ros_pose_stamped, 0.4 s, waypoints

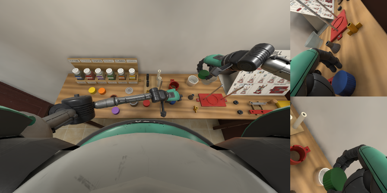R 403 -310 1029, 6 -16 -99, 94 35 -1, 40, tips 15 18 124, 24 72 125, 7 74 125, -10 43 56, -22 42 51. L 338 -189 823, 22 -18 -96, -16 96 -21, 62, tips 14 -7 124, 24 -84 125, 6 -85 126, -10 -40 66, -21 -39 60. Base. Head 0 63. Camera 67 0 1433, 44 0 -90, 0 -100 0
right_pose: {position: {x: 0.4028, y: -0.3096, z: 1.0286}, orientation: {x: 0.566, y: 0.820, z: -0.051, w: 0.069}}
right_gripper: {position: 0.0401}
right_thumb: {thumb_x: 0.0146, thumb_y: 0.0175, thumb_z: 0.1242}
right_index: {index_x: 0.0237, index_y: 0.0716, index_z: 0.1249}
right_middle: {middle_x: 0.0073, middle_y: 0.0737, middle_z: 0.1255}
right_ring: {ring_x: -0.0102, ring_y: 0.0432, ring_z: 0.0557}
right_little: {little_x: -0.0220, little_y: 0.0417, little_z: 0.0505}
left_pose: {position: {x: 0.3383, y: -0.1889, z: 0.8233}, orientation: {x: -0.091, y: 0.985, z: -0.099, w: 0.104}}
left_gripper: {position: 0.0622}
left_thumb: {thumb_x: 0.0143, thumb_y: -0.0075, thumb_z: 0.1243}
left_index: {index_x: 0.0235, index_y: -0.0844, index_z: 0.1254}
left_middle: {middle_x: 0.0062, middle_y: -0.0850, middle_z: 0.1255}
left_ring: {ring_x: -0.0099, ring_y: -0.0399, ring_z: 0.0662}
left_little: {little_x: -0.0210, little_y: -0.0394, little_z: 0.0599}
base: {forward: 0.0000, left: 0.0000, turn_left: 0.000}
head: {pan: -0.002, tilt: 1.100}

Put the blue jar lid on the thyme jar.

right_pose: {position: {x: 0.4039, y: -0.3099, z: 1.0287}, orientation: {x: 0.563, y: 0.822, z: -0.045, w: 0.070}}
right_gripper: {position: 0.0249}
right_thumb: {thumb_x: 0.0170, thumb_y: 0.0385, thumb_z: 0.1193}
right_index: {index_x: 0.0222, index_y: 0.0614, index_z: 0.1224}
right_middle: {middle_x: 0.0072, middle_y: 0.0645, middle_z: 0.1232}
right_ring: {ring_x: -0.0103, ring_y: 0.0435, ring_z: 0.0555}
right_little: {little_x: -0.0212, little_y: 0.0409, little_z: 0.0510}
left_pose: {position: {x: 0.3386, y: -0.1881, z: 0.8185}, orientation: {x: -0.092, y: 0.985, z: -0.099, w: 0.104}}
left_gripper: {position: 0.0499}
left_thumb: {thumb_x: 0.0148, thumb_y: -0.0164, thumb_z: 0.1241}
left_index: {index_x: 0.0235, index_y: -0.0764, index_z: 0.1254}
left_middle: {middle_x: 0.0062, middle_y: -0.0771, middle_z: 0.1256}
left_ring: {ring_x: -0.0092, ring_y: -0.0400, ring_z: 0.0663}
left_little: {little_x: -0.0214, little_y: -0.0396, little_z: 0.0600}
base: {forward: -0.0001, left: -0.0004, turn_left: 0.000}
